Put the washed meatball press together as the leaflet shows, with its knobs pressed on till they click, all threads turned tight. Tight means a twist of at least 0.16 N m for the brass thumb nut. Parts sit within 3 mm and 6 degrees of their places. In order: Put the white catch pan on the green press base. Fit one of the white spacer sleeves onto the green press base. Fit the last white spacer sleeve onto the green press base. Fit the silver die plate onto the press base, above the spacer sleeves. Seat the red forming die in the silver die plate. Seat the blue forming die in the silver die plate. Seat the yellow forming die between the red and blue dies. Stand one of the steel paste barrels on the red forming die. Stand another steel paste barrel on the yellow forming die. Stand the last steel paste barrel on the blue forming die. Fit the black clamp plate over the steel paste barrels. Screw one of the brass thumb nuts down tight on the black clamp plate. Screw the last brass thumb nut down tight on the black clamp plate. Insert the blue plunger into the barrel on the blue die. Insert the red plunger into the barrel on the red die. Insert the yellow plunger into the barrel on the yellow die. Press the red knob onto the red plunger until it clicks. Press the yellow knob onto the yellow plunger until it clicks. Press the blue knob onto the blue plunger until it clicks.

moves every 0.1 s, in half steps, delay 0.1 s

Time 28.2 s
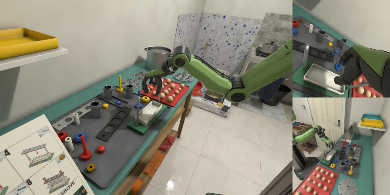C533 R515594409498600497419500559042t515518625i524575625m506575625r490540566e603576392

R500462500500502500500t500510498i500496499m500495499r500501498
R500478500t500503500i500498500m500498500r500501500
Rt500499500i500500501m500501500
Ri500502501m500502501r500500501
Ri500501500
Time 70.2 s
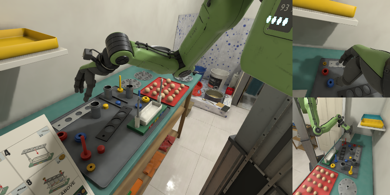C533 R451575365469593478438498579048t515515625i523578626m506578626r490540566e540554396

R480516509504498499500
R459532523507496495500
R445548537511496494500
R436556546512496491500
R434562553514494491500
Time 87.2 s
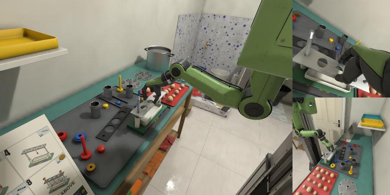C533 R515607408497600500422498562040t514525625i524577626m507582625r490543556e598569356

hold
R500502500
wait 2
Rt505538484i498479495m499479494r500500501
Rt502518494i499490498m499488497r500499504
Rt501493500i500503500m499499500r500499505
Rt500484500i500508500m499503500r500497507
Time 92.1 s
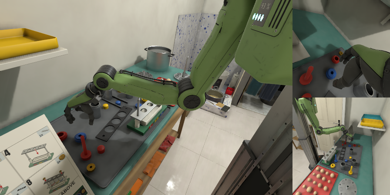C533 R445607364499600499401499512062t515509624i524585626m506585625r490540566e543566360

hold
R500500500
hold
hold
hold
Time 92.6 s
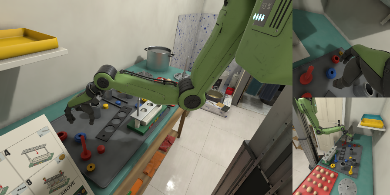C533 R445606364499600499401499512062t515509624i524585626m506585625r490540566e543566361

R477514501
R451528504
R429540505502498499500
R421544506
R423542504500498500500
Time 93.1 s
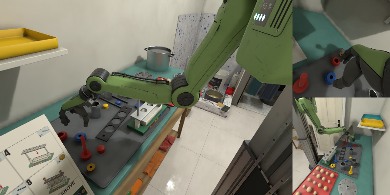C533 R435613365500600500401500511062t515509624i524585626m506585625r490540566e530562361

R434536502500498500500
R446528501
R457520502500498500500
R476512502
hold
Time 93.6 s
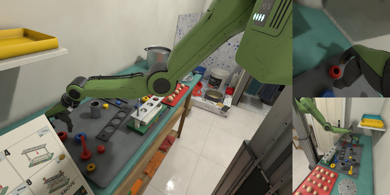C533 R421620365500600500401500510062t515509624i524585626m506585625r490540566e516554361

hold
hold
hold
hold
R499512498
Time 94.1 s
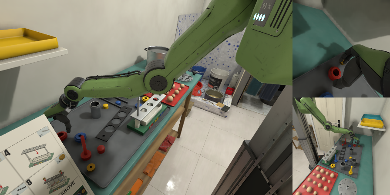C533 R420621366500600500401500510062t515509624i524585626m506585625r490540566e515553361

R499524498
R500532500
R500530500
R500526500
R500518500
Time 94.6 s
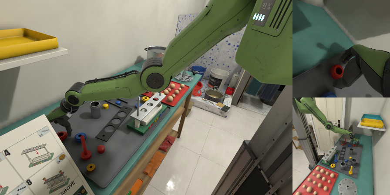C533 R420627365500600500400500510062t515509624i524585626m506585625r490540566e512550361

R500512500
R500504500
hold
hold
Rt500504500i500497500m500496500
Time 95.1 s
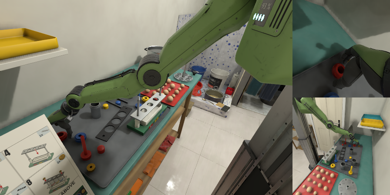C533 R420629365500600500400500510062t515509624i524585626m506585625r490540566e510549361

Rt500505500i500496500m500495500
Ri500496500m500495500
Rt500504500i500495500m500495500
Rt500504500i500495500m500495500
Rt500504500i500495500m500495500
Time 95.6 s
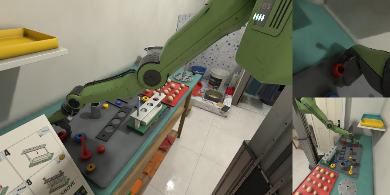C533 R420629365500600500400500510050t515514624i524579626m506579625r490540566e510549361

Rt500504500i500494500m500495500
Rt500504500i500494500m500495500
Rt499500500i500498500m500499500
Rt500509499i499496499m500497499r500500499
Rt501518497i499492498m500493498r500500497
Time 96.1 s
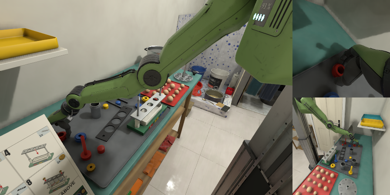C533 R420629365500600500400500510044t515515625i524574626m506574626r490540566e510549361

Rt502525494i499489497m500490496
Rt502523495m500490497r500500497
Rt502524494i499487497m500488496r500500497
Rt502523495m500488497
Rr500500497
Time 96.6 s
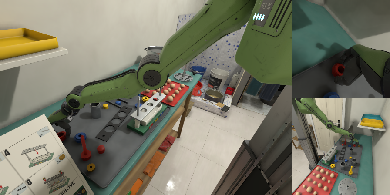C533 R420629365500600500400500510040t515518624i524574625m506573625r490540561e510549361

hold
R500496500r500501497
R500482500
R500462500
R500440500r500501498
